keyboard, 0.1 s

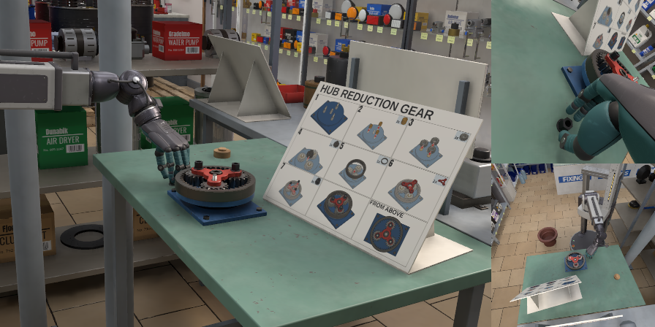R -152 455 1344, 1 100 0, 89 -1 -46, 25, tips 15 27 122, 21 68 123, 4 66 123, -12 67 119, -28 71 108. Base. Camera 480, 1 30 95, 100 -5 0

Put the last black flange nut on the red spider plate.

> f1 x7 thumb 0 2 0 index 0 -2 0 middle 0 -3 0 ring 0 -2 0 little 0 -3 0
